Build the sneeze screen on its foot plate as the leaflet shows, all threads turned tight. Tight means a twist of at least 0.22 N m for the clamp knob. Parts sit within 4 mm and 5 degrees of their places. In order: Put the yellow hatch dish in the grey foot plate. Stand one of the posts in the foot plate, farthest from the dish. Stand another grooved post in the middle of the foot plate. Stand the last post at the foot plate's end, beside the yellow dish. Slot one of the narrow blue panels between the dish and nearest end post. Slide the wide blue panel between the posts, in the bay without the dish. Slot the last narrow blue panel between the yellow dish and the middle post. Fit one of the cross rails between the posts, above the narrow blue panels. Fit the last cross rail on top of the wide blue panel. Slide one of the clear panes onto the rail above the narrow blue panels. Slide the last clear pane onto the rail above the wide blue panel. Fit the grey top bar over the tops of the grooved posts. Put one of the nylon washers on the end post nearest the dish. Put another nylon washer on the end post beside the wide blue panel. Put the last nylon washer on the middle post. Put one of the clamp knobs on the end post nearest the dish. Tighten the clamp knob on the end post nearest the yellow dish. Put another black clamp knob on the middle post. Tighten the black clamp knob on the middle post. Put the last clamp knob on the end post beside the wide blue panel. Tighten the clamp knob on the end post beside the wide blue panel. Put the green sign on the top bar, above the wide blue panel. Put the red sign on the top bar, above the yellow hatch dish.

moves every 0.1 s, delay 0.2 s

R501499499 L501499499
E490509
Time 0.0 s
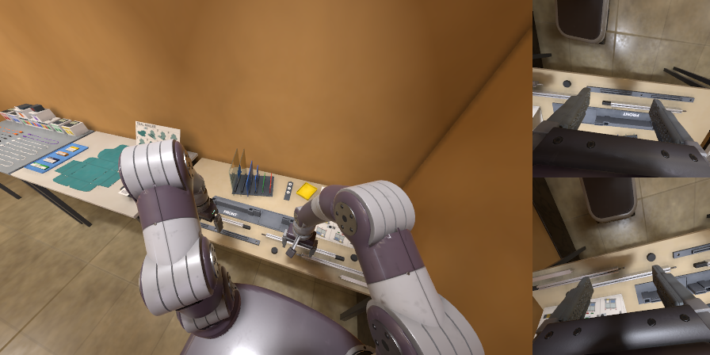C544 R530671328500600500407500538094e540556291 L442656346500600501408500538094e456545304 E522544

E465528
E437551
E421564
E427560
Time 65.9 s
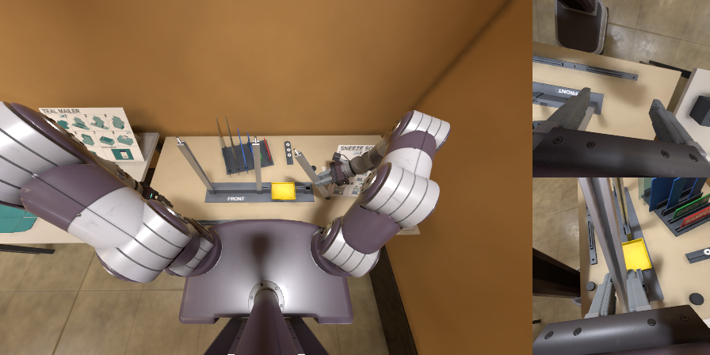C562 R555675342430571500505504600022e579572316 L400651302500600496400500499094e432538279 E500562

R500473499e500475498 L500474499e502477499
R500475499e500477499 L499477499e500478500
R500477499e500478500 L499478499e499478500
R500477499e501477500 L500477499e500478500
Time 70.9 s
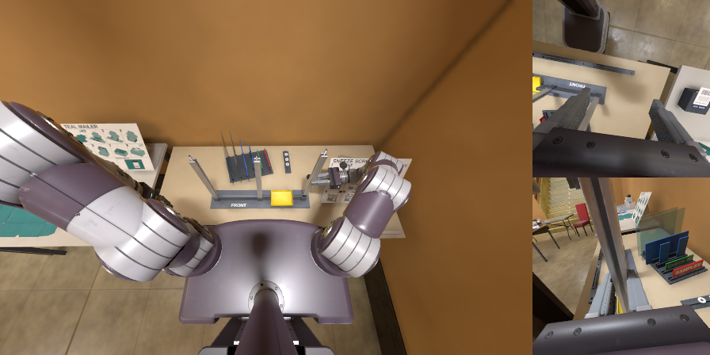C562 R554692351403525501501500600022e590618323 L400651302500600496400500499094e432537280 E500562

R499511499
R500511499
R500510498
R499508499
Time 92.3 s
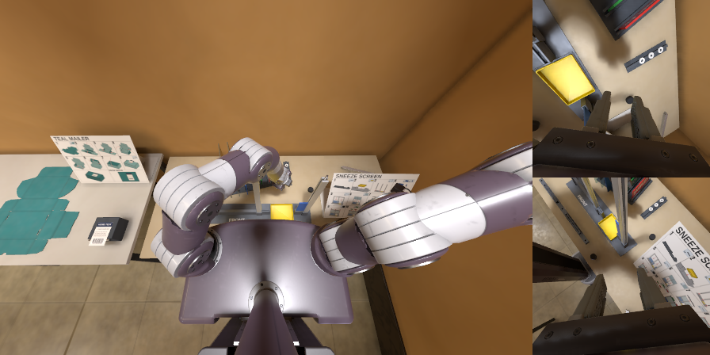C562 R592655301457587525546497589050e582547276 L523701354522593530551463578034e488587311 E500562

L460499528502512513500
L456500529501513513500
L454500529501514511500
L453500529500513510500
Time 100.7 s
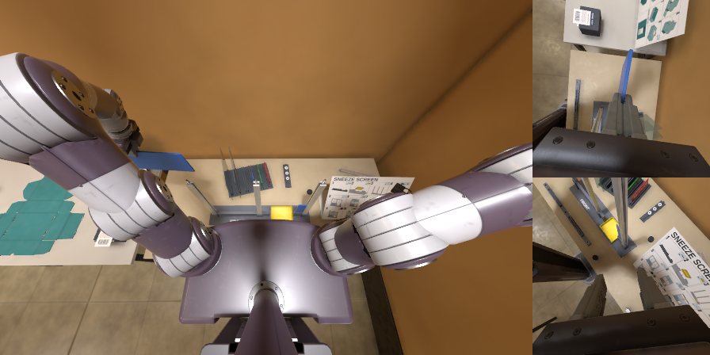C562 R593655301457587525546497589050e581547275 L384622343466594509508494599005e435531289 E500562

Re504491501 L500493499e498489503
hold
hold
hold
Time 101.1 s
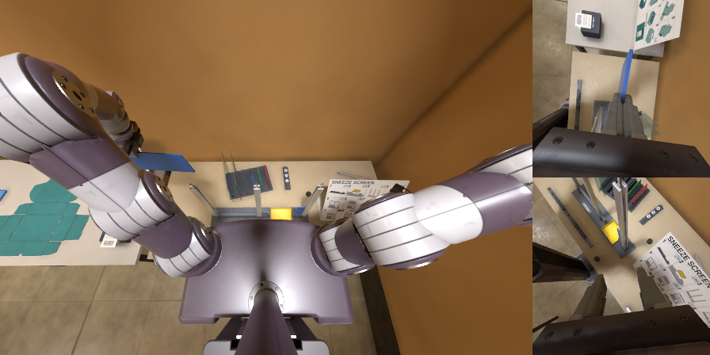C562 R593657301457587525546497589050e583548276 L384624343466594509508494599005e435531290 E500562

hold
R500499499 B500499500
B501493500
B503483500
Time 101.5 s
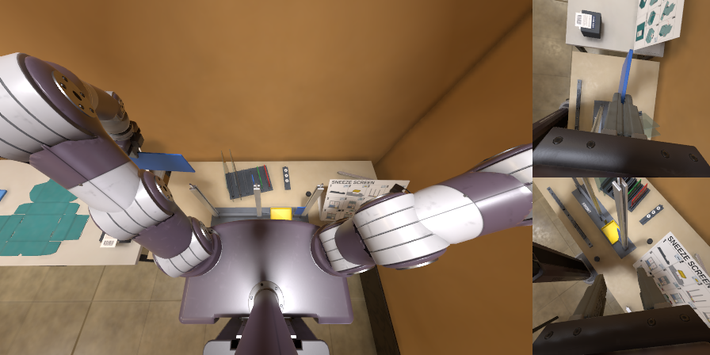C562 R593656301457587525546497589050e582548276 L384624343466594509508494599005e435531290 E500562

B505471500
B507460500
B508451500
B509445500
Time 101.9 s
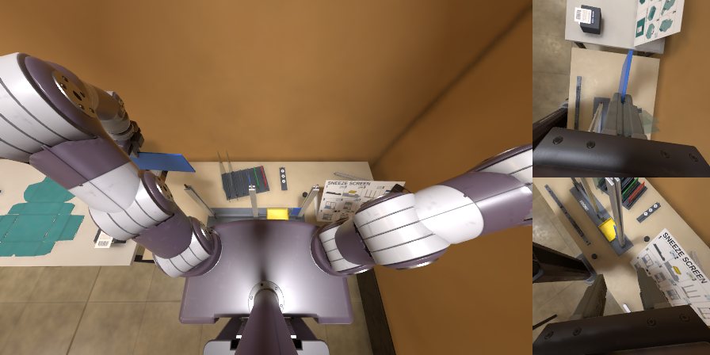C562 R594656301458587525546497589050e584548276 L386624343467594509508494599005e436531290 E500562

B509441499
B509439499
B510440500
B510442500
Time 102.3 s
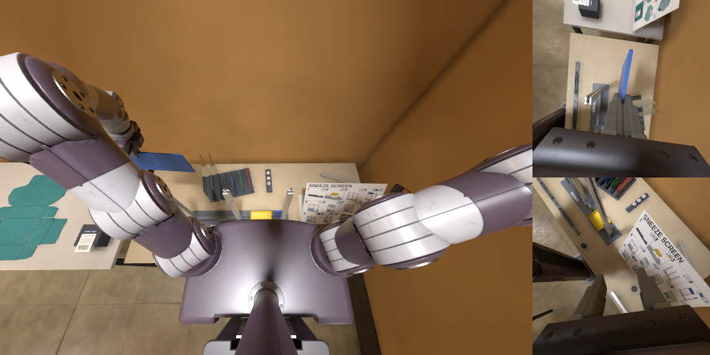C562 R592656301457587525546497589050e578548275 L384623343466594509508494599005e431531289 E500562

B508447500
B507455500
B506463500
B504474500
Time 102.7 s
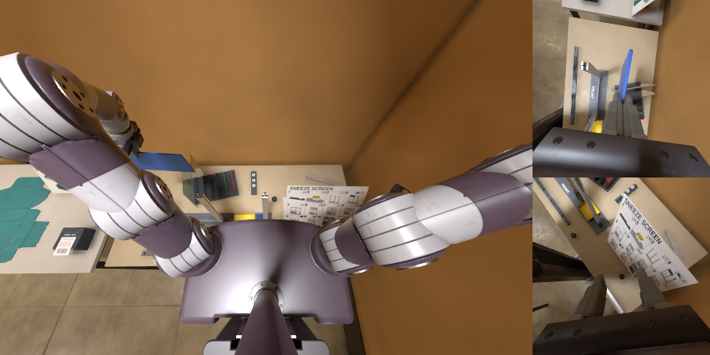C562 R592657301457587525546497589050e581548275 L384623343466594509508494599005e434531290 E500562

B502486500
hold
hold
hold
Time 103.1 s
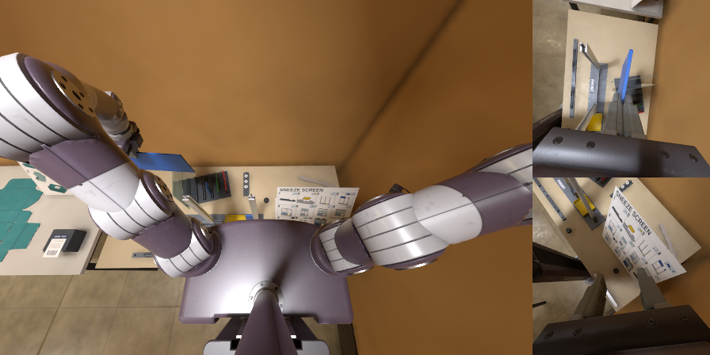C562 R591657301457587525546497589050e579548275 L383623343466594509508494599005e432531290 E500562

hold
hold
hold
hold
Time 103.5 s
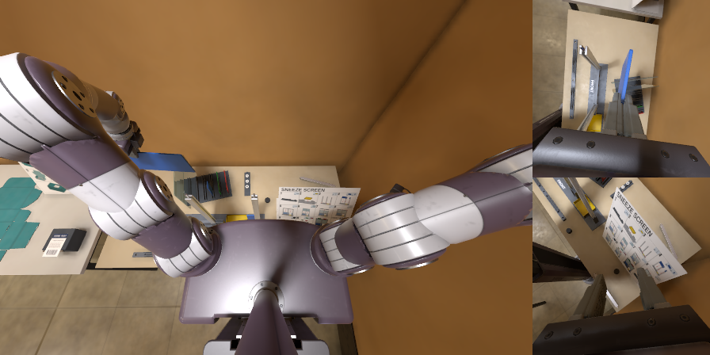C562 R593656301457587525546497589050e583548276 L385624343467594509508494599005e436531290 E500562

hold
hold
hold
L495497489499499500500
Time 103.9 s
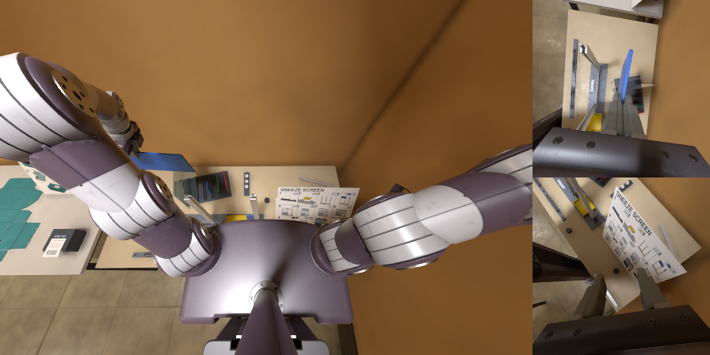C562 R593656301457587525546497589050e582548276 L384624343466594509508494599005e435531290 E500562

L491495478498497500500
L488493469497496500500
L485492465497496500500
L486494468497496500500
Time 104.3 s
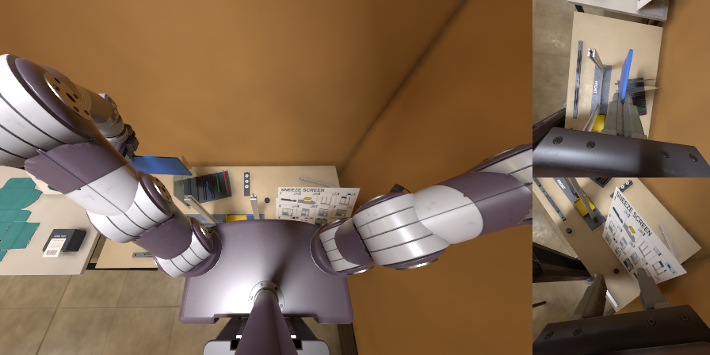C562 R593656301457587525546497589050e582548275 L381623337466594506505496600005e435531288 E500562

L489495474497497500500
L494497485
hold
hold
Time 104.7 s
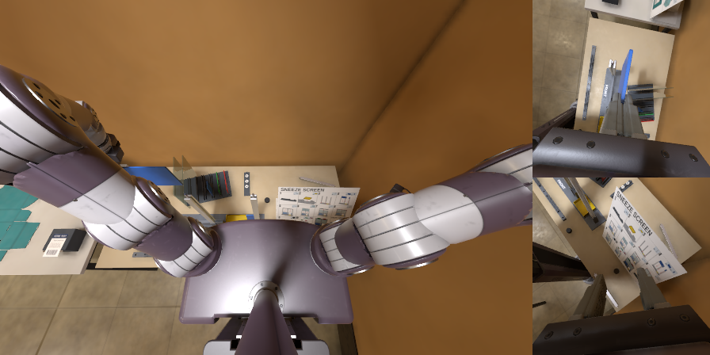C562 R593656301457587525546497589050e583548276 L376620325466594501501500600005e435529283 E500562

hold
hold
hold
L500505497
L500512495
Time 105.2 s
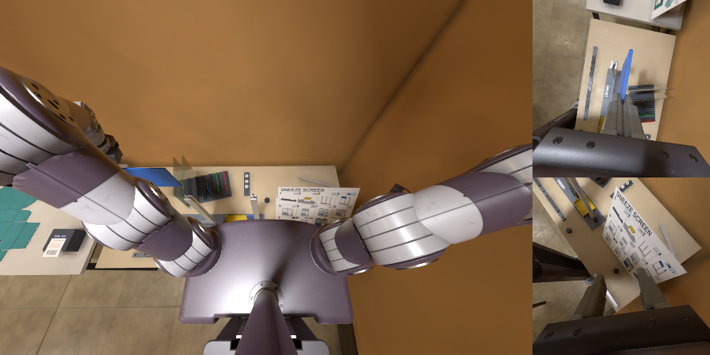C562 R593656301457587525546497589050e582548276 L376620324466594500501500600005e435529282 E500562

L500515492
L500515489
L500513488
L500510488
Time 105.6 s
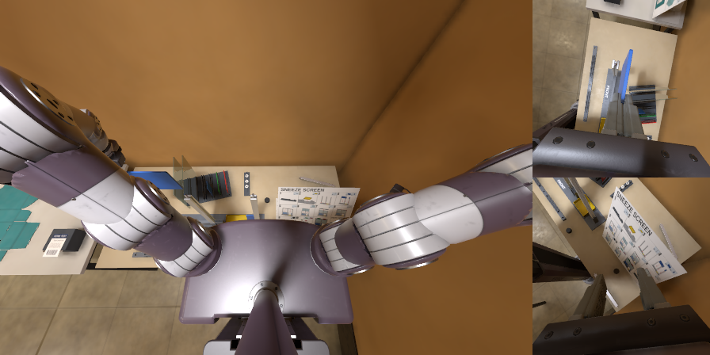C562 R593656301457587525546497589050e582548276 L376625322466594500501500600005e434529283 E500562

L500507491
L501504495
L501502498500499500500
hold
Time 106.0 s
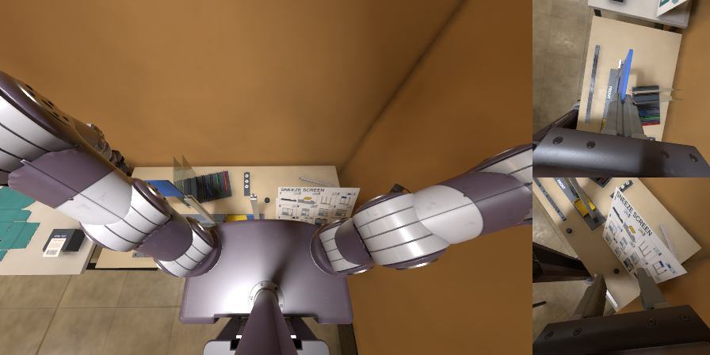C562 R593656301457587525546497589050e582548276 L375630318466594500501500600005e433530283 E500562

hold
hold
L500501500
L500504500
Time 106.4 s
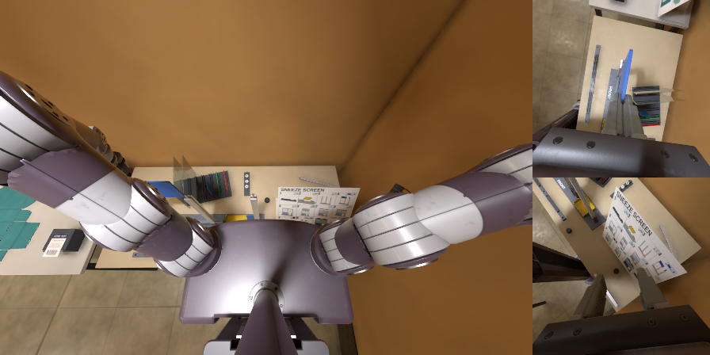C562 R593656301457587525546497589050e582548276 L376631318466594500500500600005e432530283 E500562

L500506499500501500500
L500507499
L500506499
L500505500
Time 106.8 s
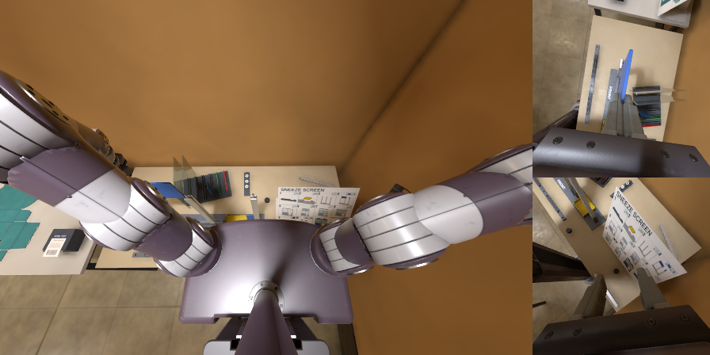C562 R593656301457587525546497589050e582548276 L376633318465594500501500600005e431530284 E500562

hold
hold
L501499499
hold
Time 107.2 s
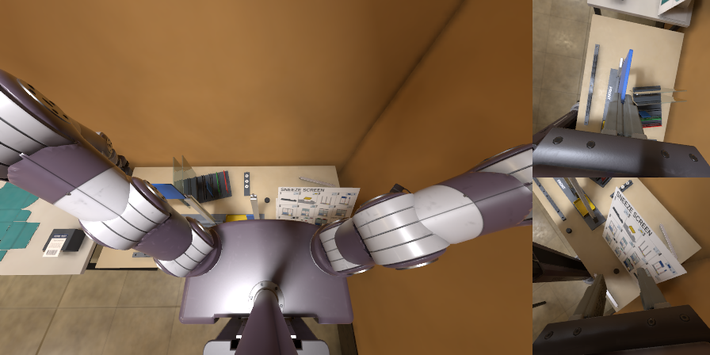C562 R593656301457587525546497589050e582548276 L375635318465594500501500600005e430531285 E500562

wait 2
L500510499
L500521499
L500531500
L500538500
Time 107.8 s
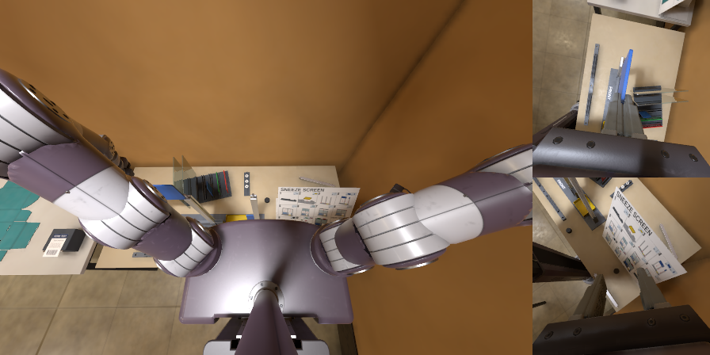C562 R593656301457587525546497589050e582548276 L375639318465594500501500600005e429532286 E500562

L501542500
L502542499
L502542499
L502543498
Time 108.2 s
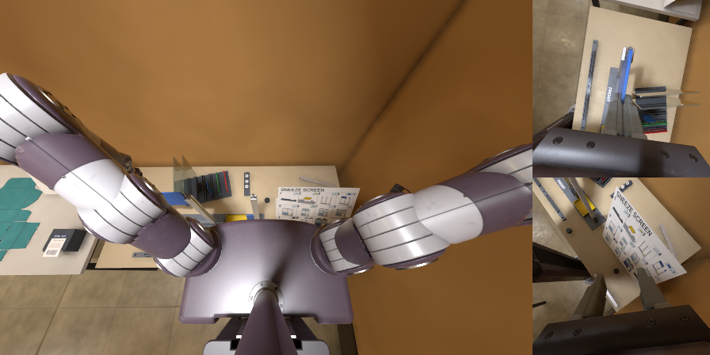C562 R593656301457587525546497589050e583548276 L375656318465594500501500600005e420539294 E500562

L502543498
Re501500500 L502543499e489538509
L501543499
L501542499
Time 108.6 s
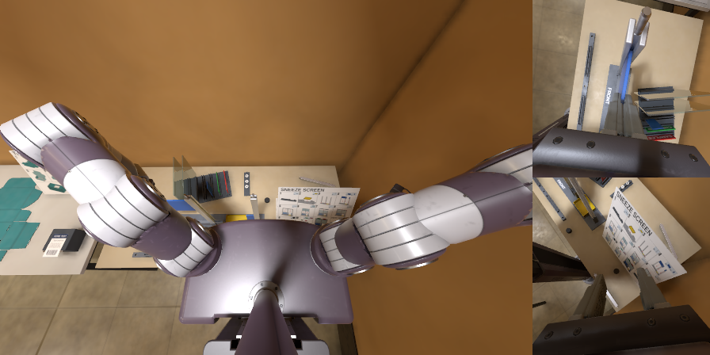C562 R593656301457587525546497589050e582548276 L375675318465594500501500600005e414554300 E500562

L501542499
L500542499
L500543499
L501542499
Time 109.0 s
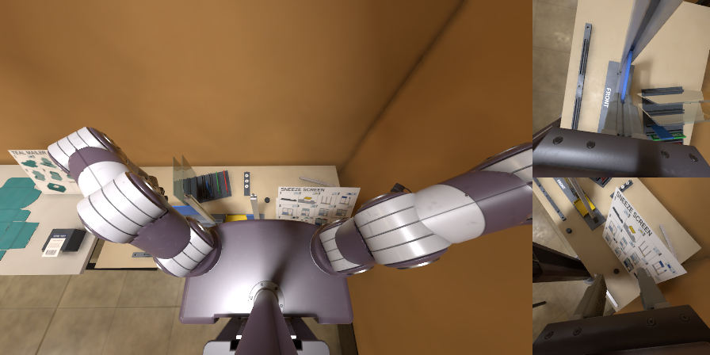C562 R593655301457587525546497589050e583547276 L376694318465594500501500600005e410571304 E500562

L501542499
L500540499
L500535499
L501529499
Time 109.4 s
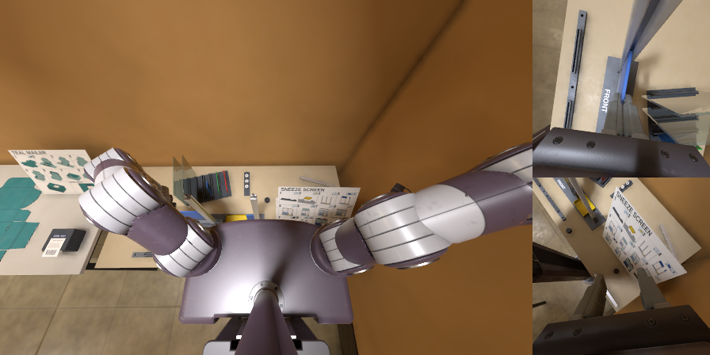C562 R593655301457587525546497589050e583547276 L376711318465594500501500600005e409590305 E500562

L501522499
L501515499
L500510499
L500507499
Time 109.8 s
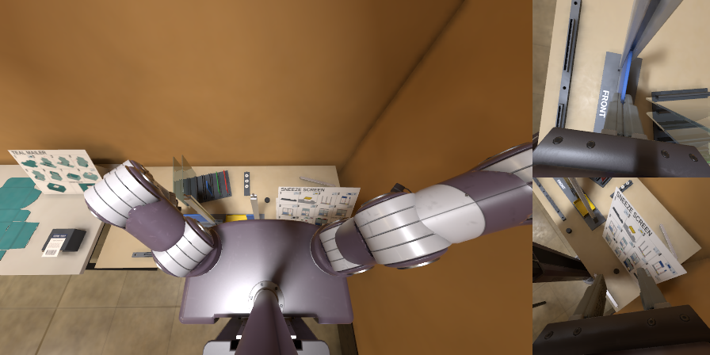C562 R593655301457587525546497589050e583547276 L376725318465594501501499600005e408603306 E500562

L500503499
L501501499
hold
hold
